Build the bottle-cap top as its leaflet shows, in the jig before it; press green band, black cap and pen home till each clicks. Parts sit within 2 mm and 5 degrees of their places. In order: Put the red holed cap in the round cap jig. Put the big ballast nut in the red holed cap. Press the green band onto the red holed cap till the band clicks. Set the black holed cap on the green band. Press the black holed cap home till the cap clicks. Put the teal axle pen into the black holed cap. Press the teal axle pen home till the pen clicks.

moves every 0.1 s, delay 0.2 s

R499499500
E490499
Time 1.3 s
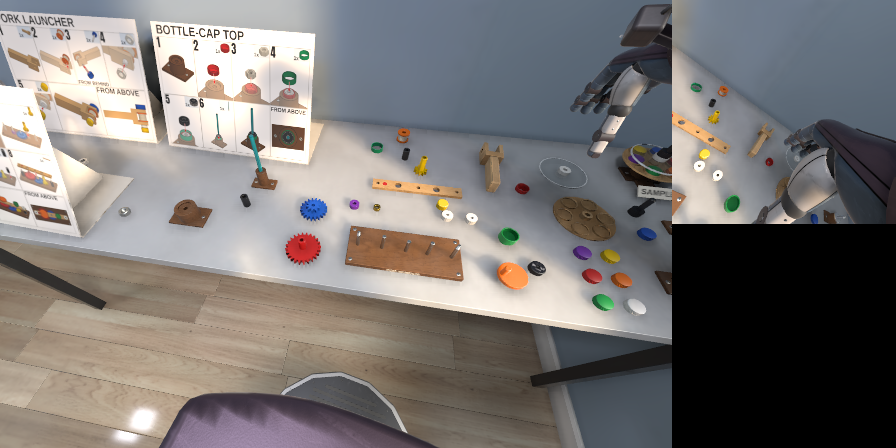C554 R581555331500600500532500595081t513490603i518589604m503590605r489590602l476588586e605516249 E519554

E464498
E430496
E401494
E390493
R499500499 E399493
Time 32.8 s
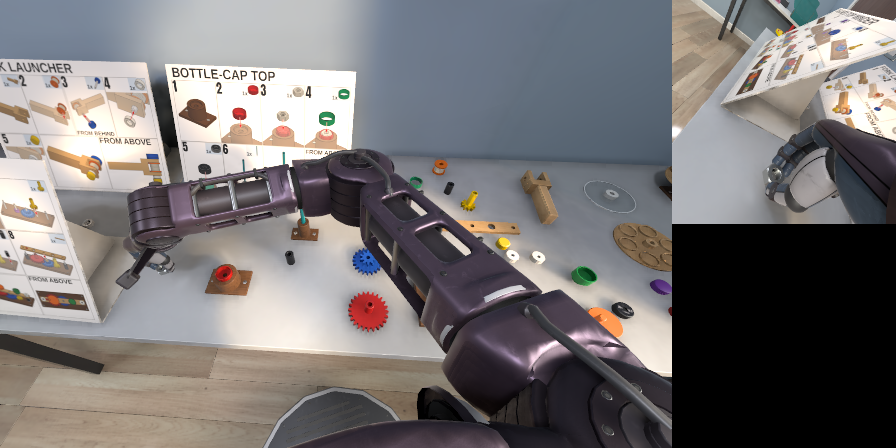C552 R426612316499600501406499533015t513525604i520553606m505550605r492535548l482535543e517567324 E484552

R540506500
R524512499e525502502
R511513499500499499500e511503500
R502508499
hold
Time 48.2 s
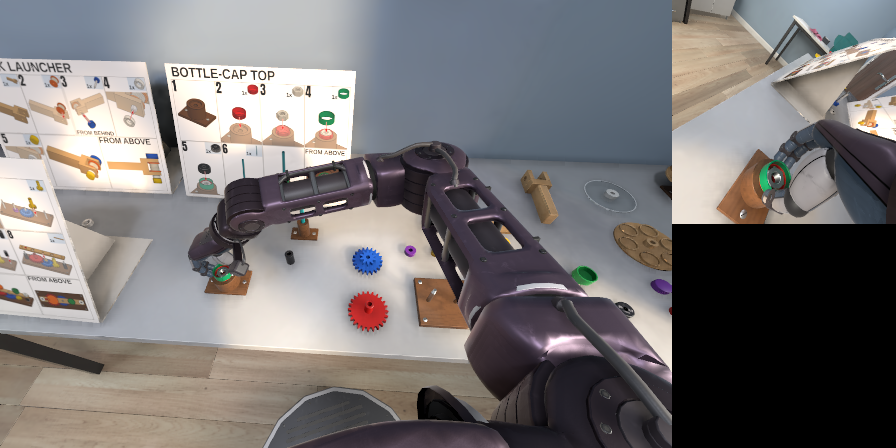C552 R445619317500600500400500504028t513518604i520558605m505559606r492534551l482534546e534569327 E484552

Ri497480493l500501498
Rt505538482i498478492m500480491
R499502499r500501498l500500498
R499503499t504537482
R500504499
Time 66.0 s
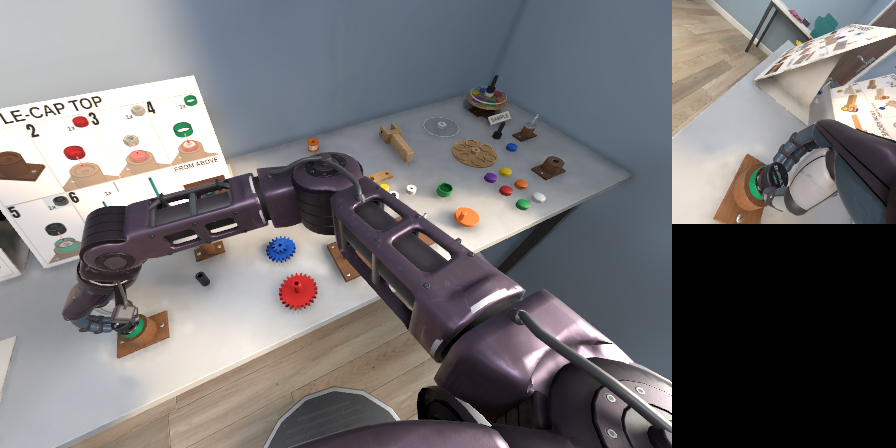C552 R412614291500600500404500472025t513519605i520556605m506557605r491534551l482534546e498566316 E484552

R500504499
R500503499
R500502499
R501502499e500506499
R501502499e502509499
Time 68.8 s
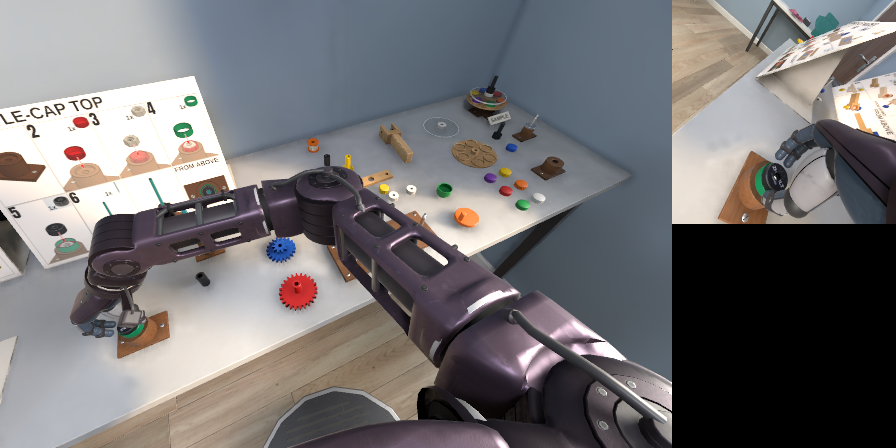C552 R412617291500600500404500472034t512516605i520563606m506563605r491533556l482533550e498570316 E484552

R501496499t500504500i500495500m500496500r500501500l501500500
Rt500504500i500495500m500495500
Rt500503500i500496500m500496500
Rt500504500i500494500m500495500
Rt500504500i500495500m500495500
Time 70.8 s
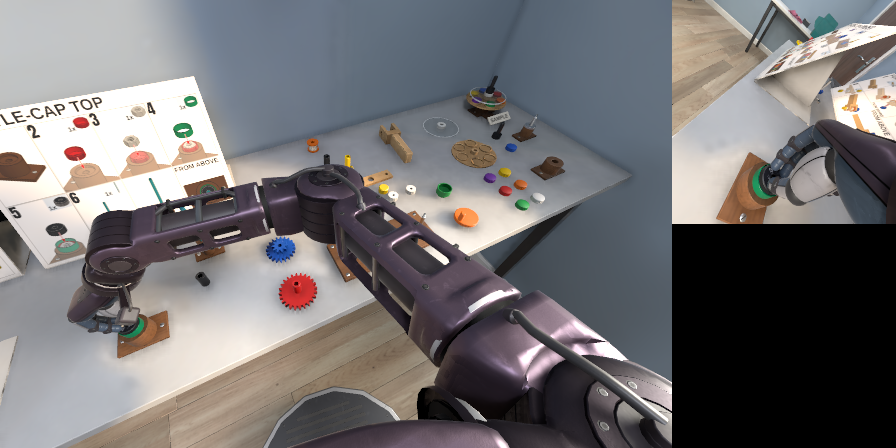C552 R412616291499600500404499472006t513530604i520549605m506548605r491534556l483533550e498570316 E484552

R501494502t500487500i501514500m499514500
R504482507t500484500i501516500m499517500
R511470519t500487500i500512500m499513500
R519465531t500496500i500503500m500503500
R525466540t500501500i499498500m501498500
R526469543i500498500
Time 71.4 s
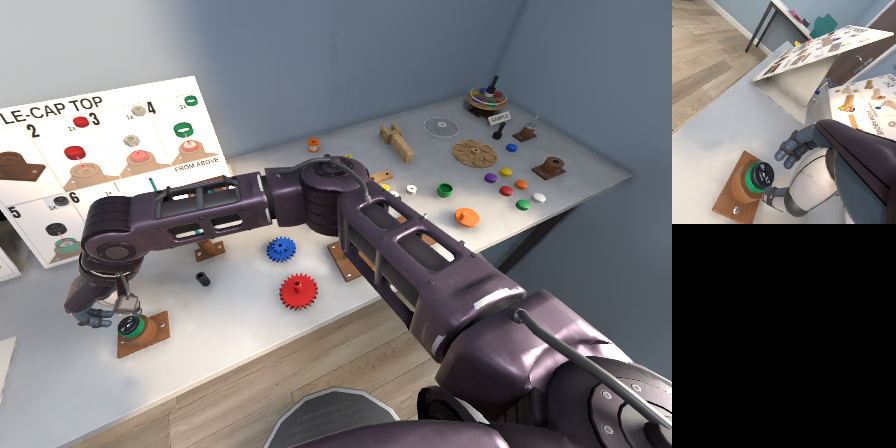C552 R415608296500600500404500472034t513516604i520563605m505564605r491534556l483533550e504565320 E484552

R525472545
R524473546m500499500
R520473547
R515474547
R507481542e498484501
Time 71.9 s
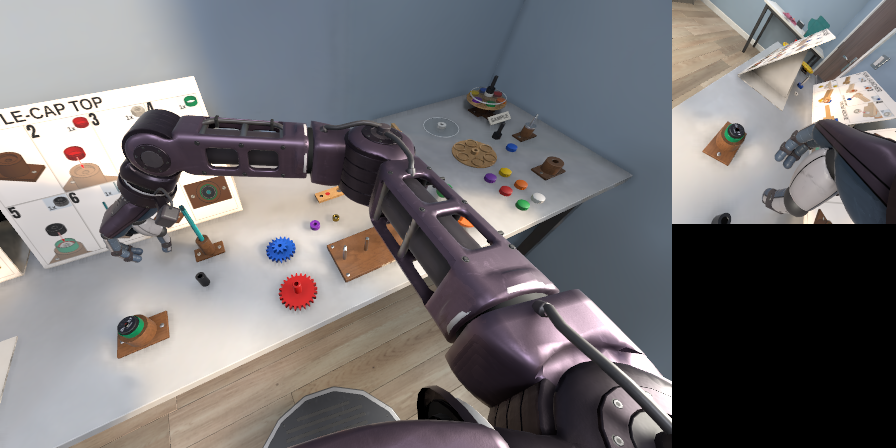C552 R428592320499600500404499472030t513518604i520561605m506561605r491534556l483533550e515559325 E484552

R501489536e491489498
R498499522
R498507510
R499509502
hold
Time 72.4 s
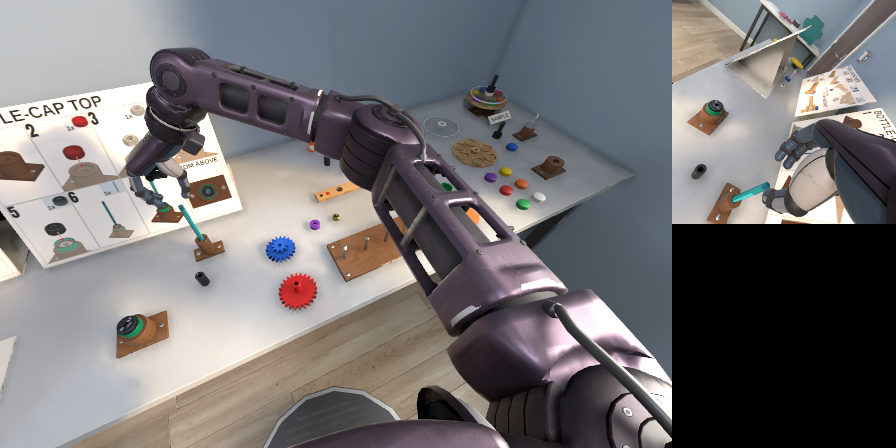C552 R430588335500600499404499472030t513518604i520561605m505561605r491534556l483533550e513556324 E484552

hold
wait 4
R499499498
hold
hold
R500500499
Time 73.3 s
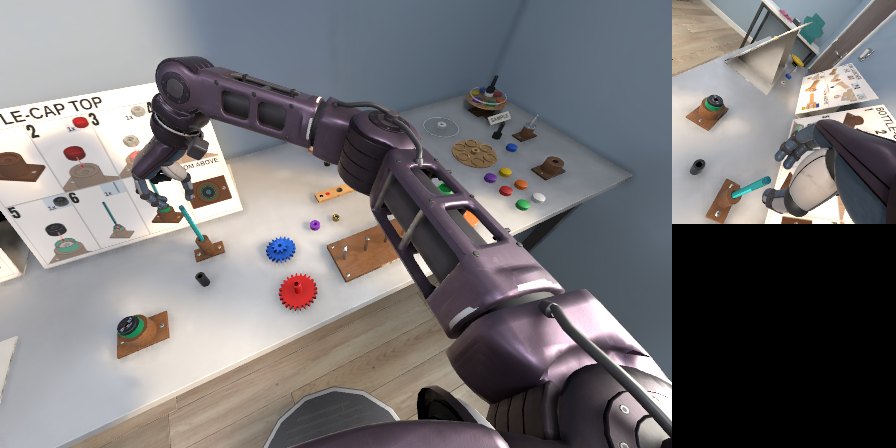C552 R429589336500600500404500472030t513518604i520561605m505561605r491534556l483533550e513556324 E484552

hold
R500501499
R501509498
R503519497499500501500t500505500i500495500m500495500
R503529498
R501533498499500501500i500495500m500495500
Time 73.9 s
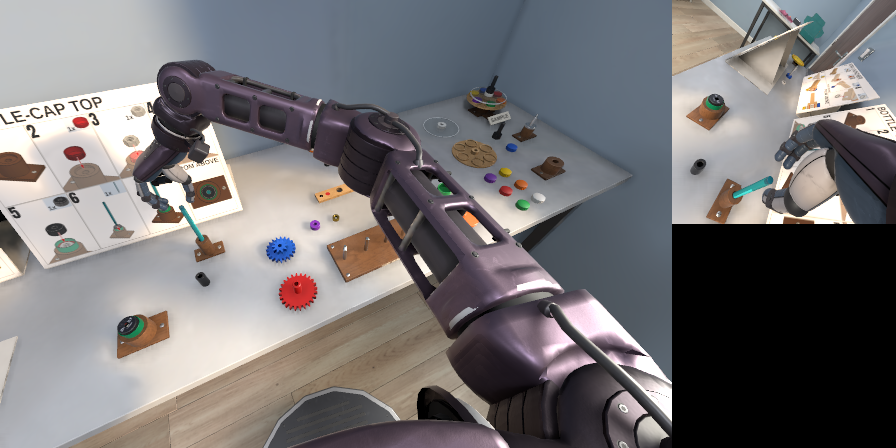C552 R430592335499600499404499472029t513519604i520560605m505560605r491534556l483533550e514559325 E484552

R499532498i500499500m500499500
R499528498t500506498i499497499m500497499r500500498l500500499
R499522499t500501500i500499500m500499500r500499500l499500500
R499518499t500505499i500497499m500497499r500500499l500500499
R499513499t501506499i500497499m500497499r500500497l501500498
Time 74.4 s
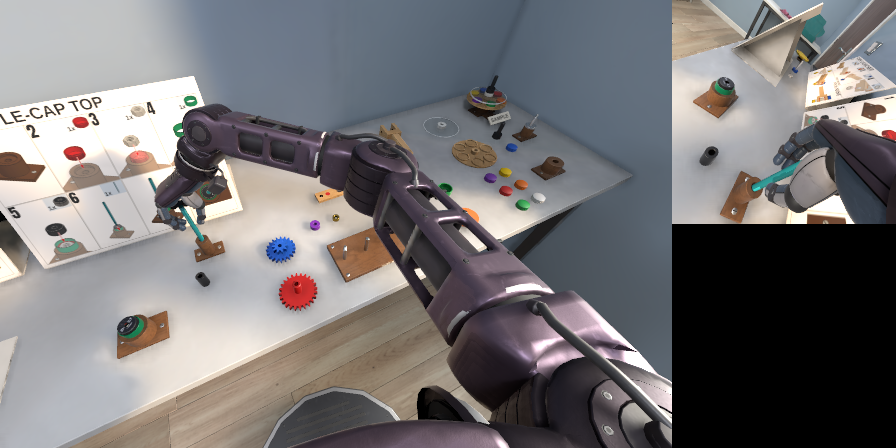C552 R430607335498600498404498472016t513525604i520554605m505554605r492534555l482533550e515568324 E484552

R500509498t500501500i499500500m500499500r500500501l501500500
Rt500497501i500502501m500502501r500500501l500500501
hold
hold
Rt500504500i500496500m500495500
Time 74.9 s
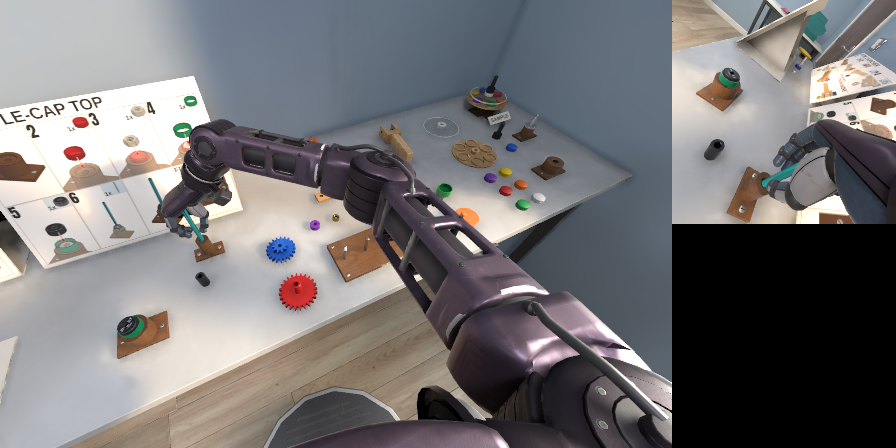C552 R430611335498600498404498472017t513525604i520554605m505554605r492534555l482533550e515570323 E484552

Ri500495500m500495500
Ri500495500m500495500
Rt500504500i500495500m500495500
Ri500495500m500495500
Rt500503500i500495500m500495500
Rt500499500i500494500m500500499
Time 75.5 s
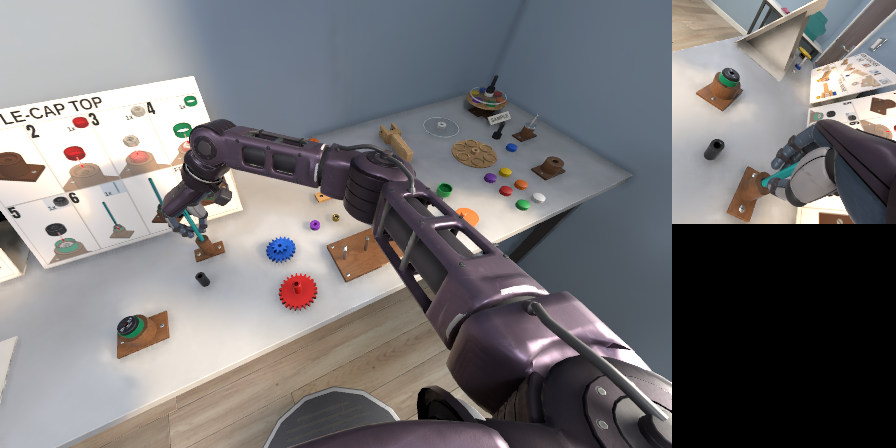C552 R430611335498600498404498472006t513530604i520548605m506548606r492534555l482533550e515570323 E484552

Rt500504498i500499499m500497498
Rt500509497i499498498m499495497r500500498l500501498
Rt500510497i499499498l501500498
Rt500506499i499500500m499496499r500500497l501500498
Rt499504499i500499500l501500498
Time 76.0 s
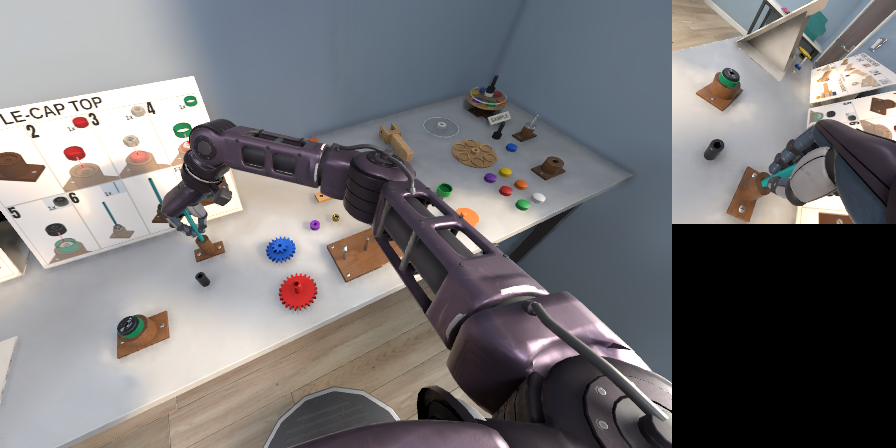C552 R430611335498600498404498472001t514532604i520544604m505547605r492534554l482533549e515570323 E484552

Rr500500498
Ri500498499r500500498l500500498
hold
R500497499
R500486499i499500500r500501499l500501499e500489503
R499472498t499504499
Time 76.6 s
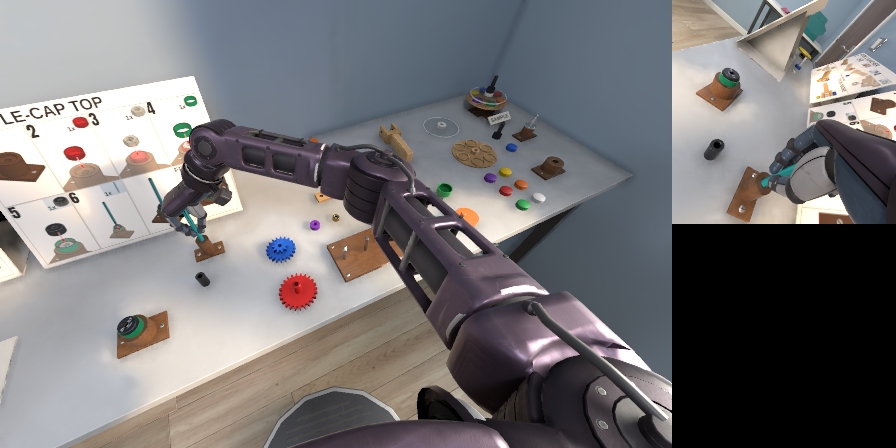C552 R430611335498600498404498472001t513531604i520544604m505547606r492534551l482533546e515570323 E484552

R497459494500499500500
R494451486500498500500t498503499
R488457471501496500500i501500500l500500501
R482468456501494499500m501497498
R479480447501493499500r500500501e480486494
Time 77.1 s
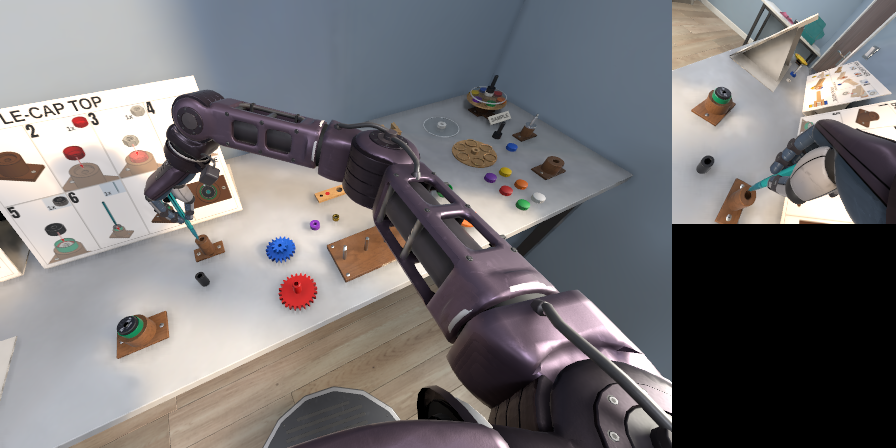C552 R428592330498600499405498469002t513531604i519544605m505547606r492535550l482534545e513560324 E484552

R477486443500492499500e479482493
R477490443501492499500e478474490
R479492445501493499500t499505498e476471488
R481492451m499496498r500500499
R485494459500498500500t500506498i499499499m499495498l501500499
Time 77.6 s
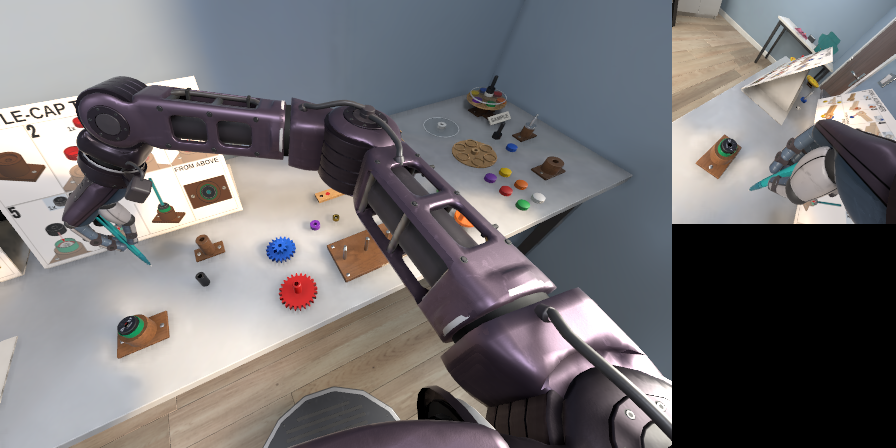C552 R417585303500600501409501458002t512531604i520544605m506547605r492535551l482534546e503549320 E484552

R489495472r500501499
R493497482
R497498491t499505499i500499500
R499499496t499504499m500496498
Rr500500501
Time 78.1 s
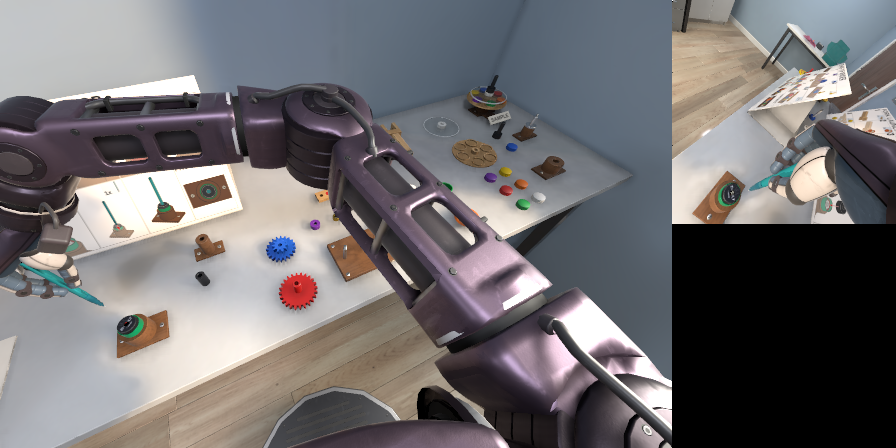C552 R413583291501600501410501456002t513531604i519544604m505547605r492535550l482534545e497545316 E484552

Rl500500501
Ri500500501m500496499
R500504499
R500512499
R500520499
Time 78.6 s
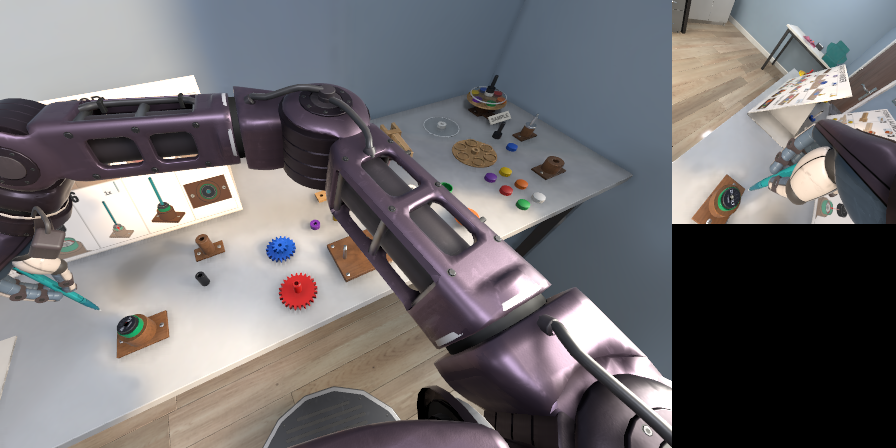C552 R412583290500600501410501456002t512531604i520544605m506547606r492535551l482534546e497545316 E484552

R500524499
R500523499
R501521499
R500517499e502507501
R500513499501500501500
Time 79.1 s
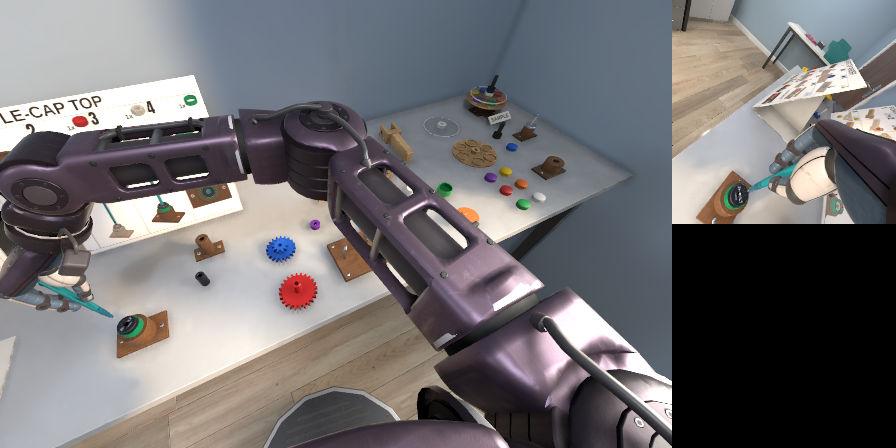C552 R412593290501600501410501456002t512531604i520544606m506547606r492535551l482534546e497552317 E484552

R500508499
hold
hold
Rt500504499i500499499m499496498
hold
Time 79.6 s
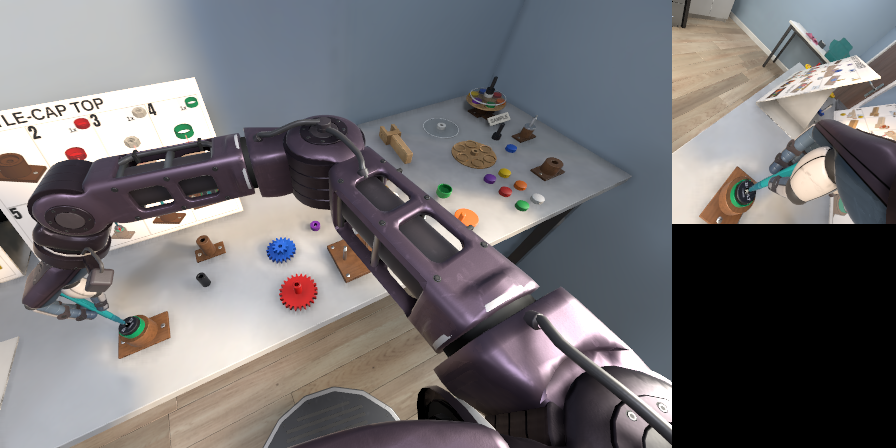C552 R412599290500600501410500456002t512531604i520544606m506547606r492535551l482534546e497554317 E484552

hold
R500502499
R500504499
R500506499
R500506499
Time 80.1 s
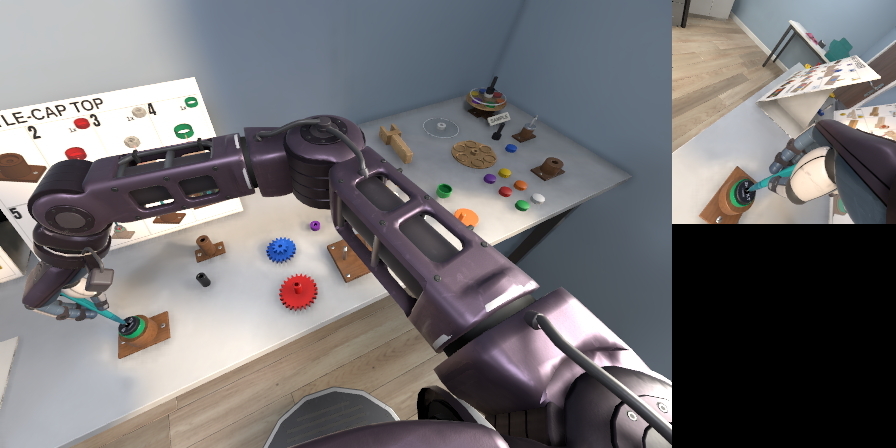C552 R412599290500600501410500456002t513531604i520544605m505547606r492535551l482534546e497555317 E484552

R500506499
R500505499
R500505499
R501505499
R501504499
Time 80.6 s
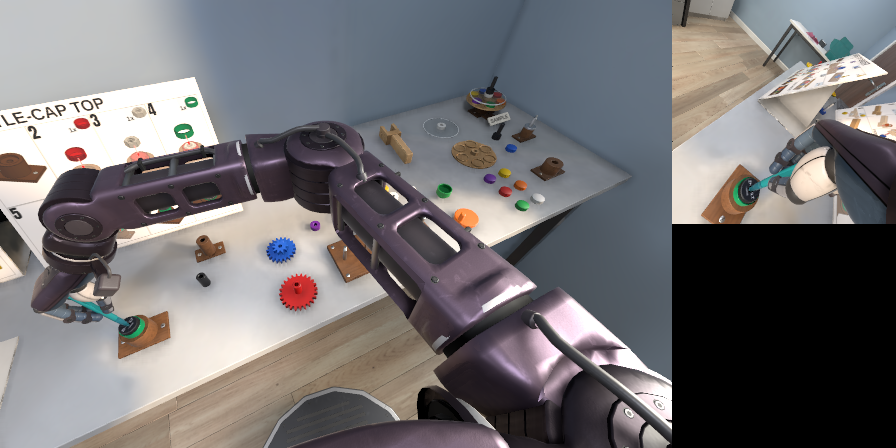C552 R412602290500600501410500456002t513531604i520544605m505547606r492535551l482534546e497556317 E484552

R500503500
R500503500
R500504499
R500499499
hold
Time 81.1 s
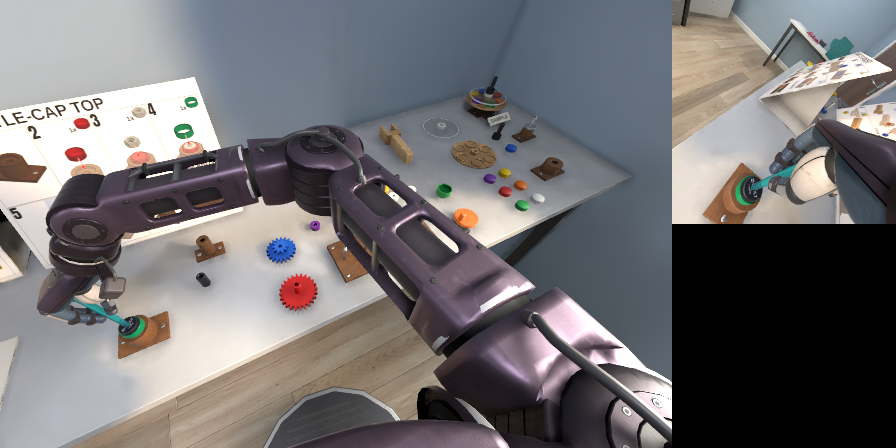C552 R412604290499600501410500456002t513531604i520543605m505546606r492535551l482534546e497557317 E484552

hold
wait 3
R502499500
R503499501
hold
R501501500
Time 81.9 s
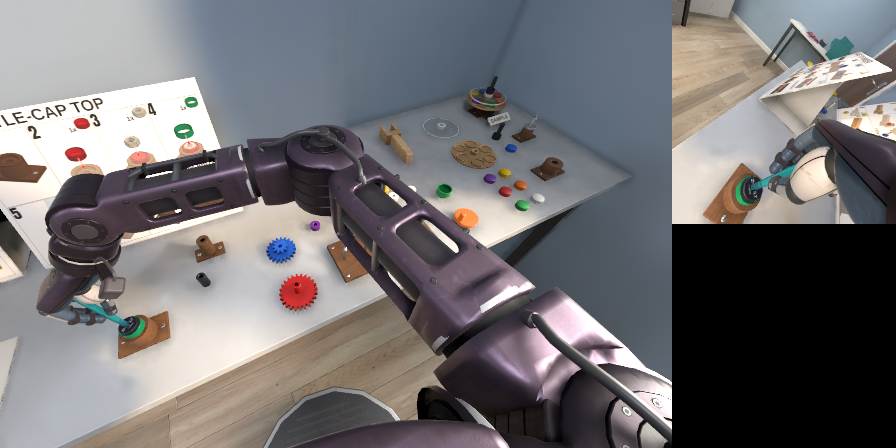C552 R413603290500600501410500456002t513531604i520543605m505546605r492535551l482534546e498557317 E484552

hold
R499501499
R497500498
R496500496
R495500496
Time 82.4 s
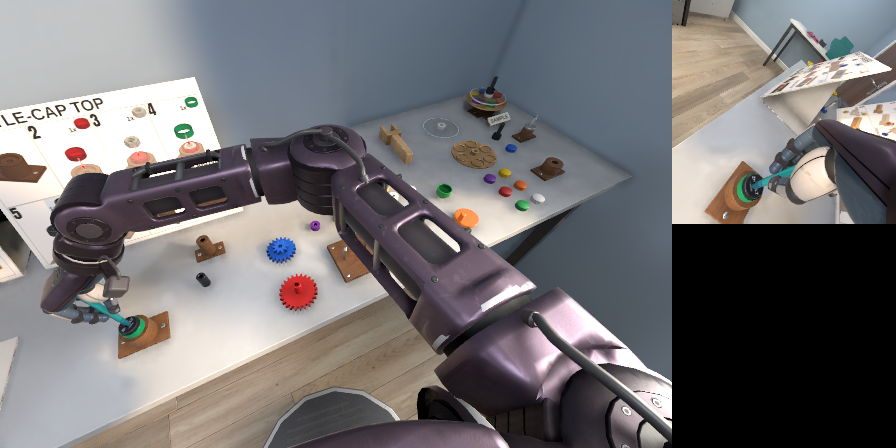C552 R413604291500600501410500456002t513531604i520543605m505546605r492535551l482534546e498557317 E484552

R495500497
R497501498
R500501499
R503501501
R505500501
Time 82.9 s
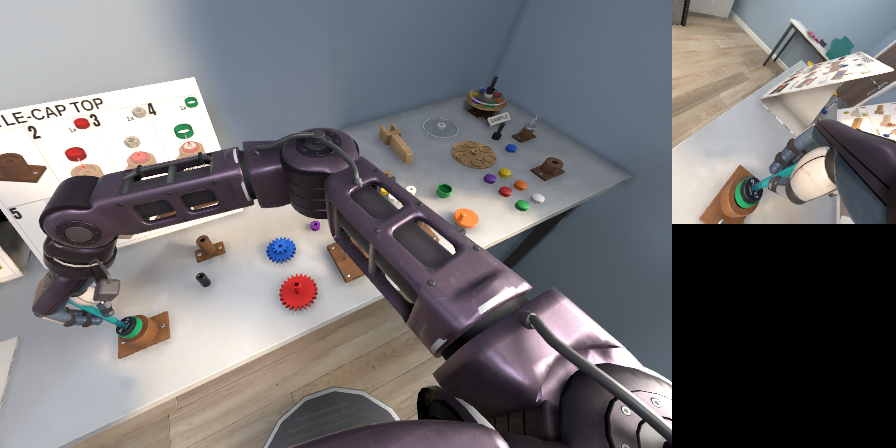C552 R411604290500600501410500456002t513531605i520543605m505546605r492535551l482534546e496558316 E484552

R504500501
hold
hold
R500500499
hold
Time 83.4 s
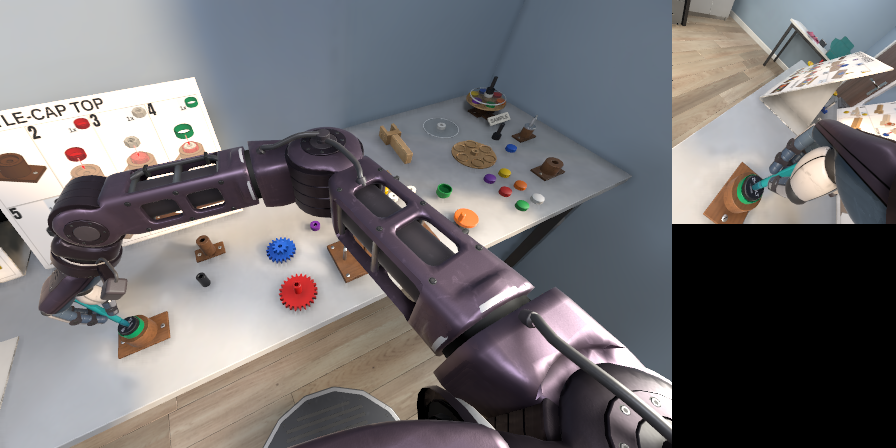C552 R413604290500600501410500456002t513531605i520543605m505546605r492535551l482534546e497558317 E484552

R500501499
R500502499
R500503499
R500503499
R500504499
R500505499
R500500499
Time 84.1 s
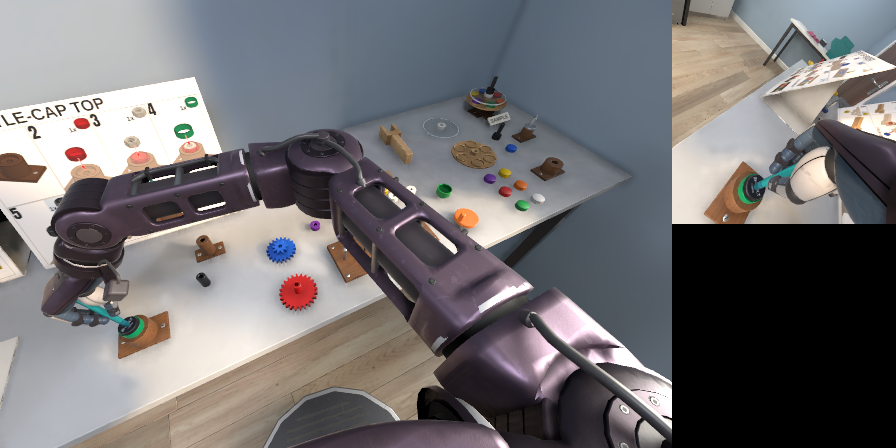C552 R412606290500600501410500456002t513531604i520543605m505546605r492535551l482534546e497559317 E484552

Rt501505498i499499499m500498499
hold
hold
Rt500505499
hold
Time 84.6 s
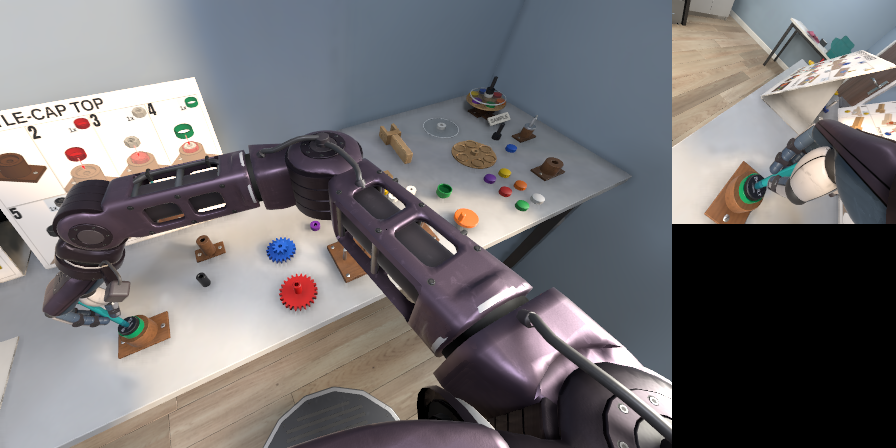C552 R412606290500600501410500456002t513531604i519544604m505546605r492535551l482534546e497559317 E484552

Rt499504499
R501499500
R502498500
hold
R501500500
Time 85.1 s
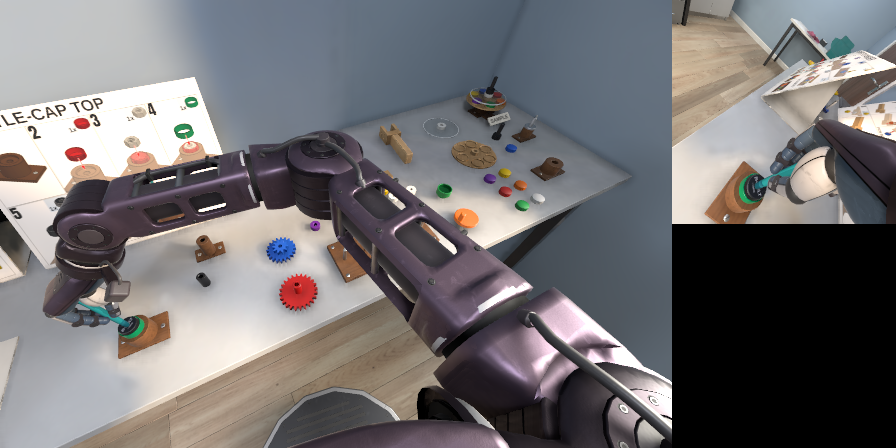C552 R413605290500600501410500456002t513531604i519544604m505546605r492535551l482534546e498559317 E484552

hold
R500502500
R499501499
R497501497
R495500496
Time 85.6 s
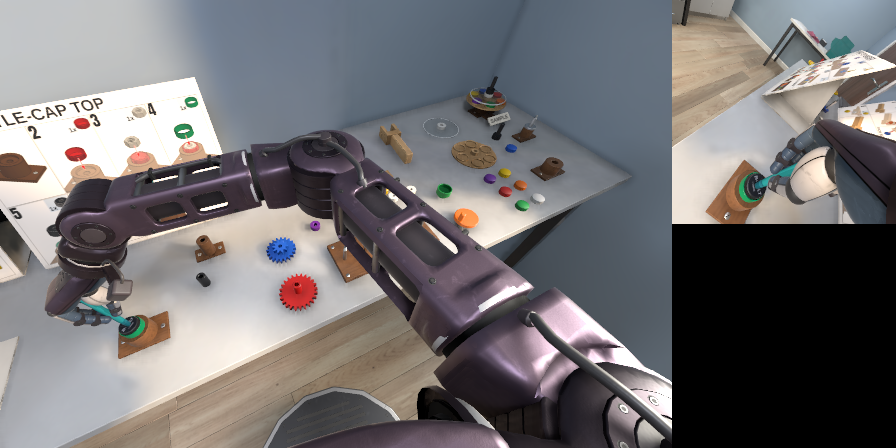C552 R413606290500600501410500456002t513531604i519544604m505546605r492535551l482534546e498559317 E484552

R495500496
R497500498
hold
R502501500
R504501501
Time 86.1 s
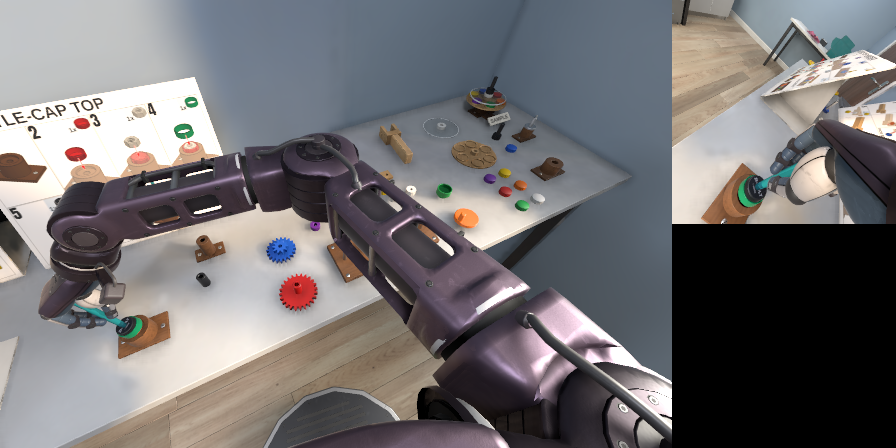C552 R411606290500600501410500456002t513530604i519544604m505546605r492535551l482534546e496559316 E484552

R504501501
hold
hold
R500501500
R500502500
R500503499
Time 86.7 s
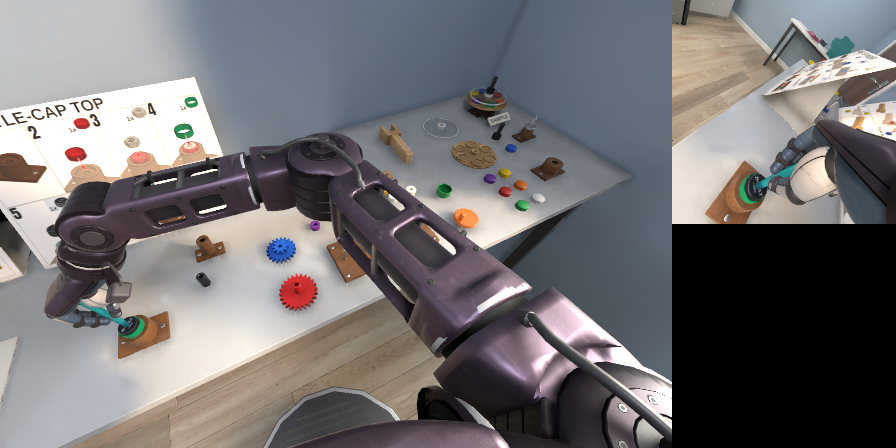C552 R412606290500600501410500456002t513531604i519544604m505546605r492535551l482534546e497560317 E484552

R500504499
R500504499
R500504499i501500500
R500503499
R500503499
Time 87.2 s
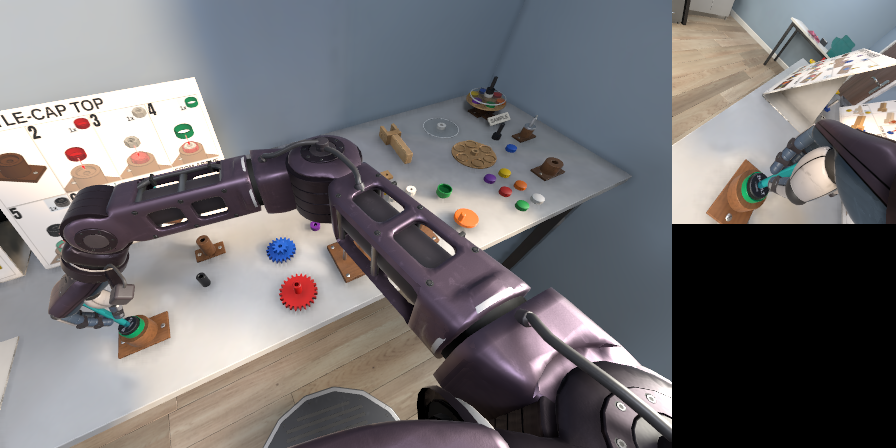C552 R412608290500600501410500456002t513531604i519544604m505546605r492535551l482534546e497561317 E484552

R500503499
R500504499
R500504499
R500503499
R501504500
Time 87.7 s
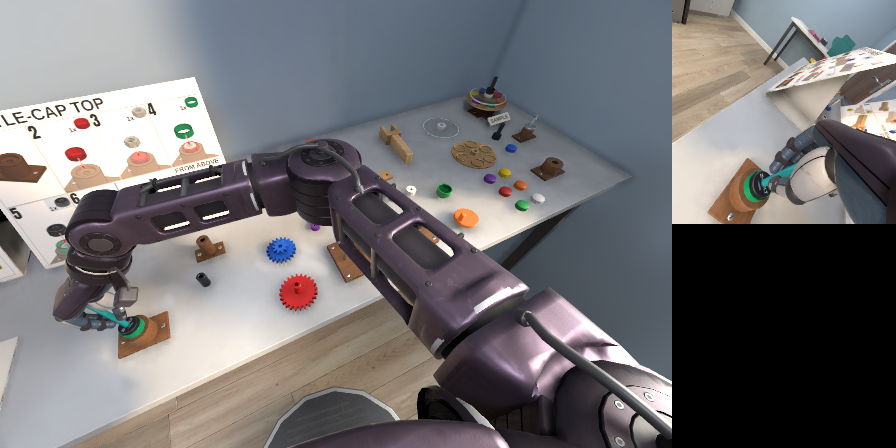C552 R412610290499600501410500456002t513531604i520544604m505546605r492535551l482534546e497562316 E484552

R500505500t499506498i499499500
R500506500
R500507499t499506498r500500499l500500499
R500508499e499512498
R500509500e500514498
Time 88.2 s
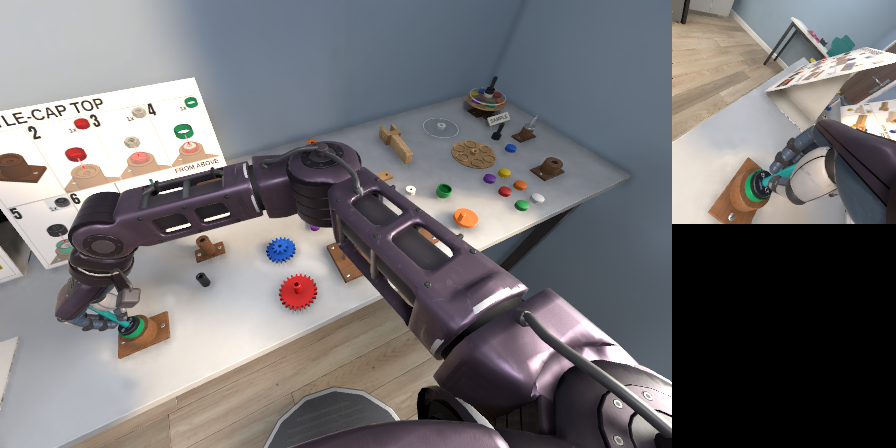C552 R412611290499600501410500456001t513531604i519544604m505546605r492535551l482534546e497562317 E484552

R500509500
hold
R500508500
hold
hold
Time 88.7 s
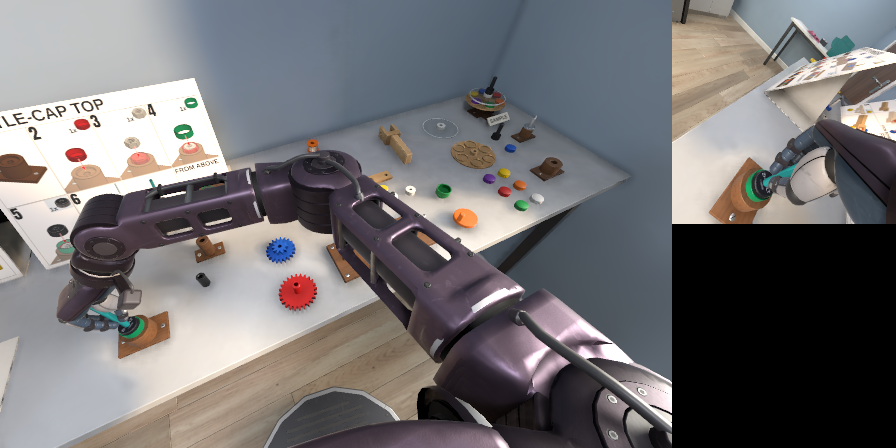C552 R412611290499600501410500456001t512531604i519543604m505546605r492535550l482534545e497565316 E484552

R500503500t500510497i500497499m500496499r499500499
R500499500r500500499
Rt500503499i500499499m500498499
Rt500498500i500502500m500501499r500500501
R500500499t500496500i500504500m500503499
Rt500494500i500506501m500505500
Rt500490500i501513501m500511500r500500502l500499502
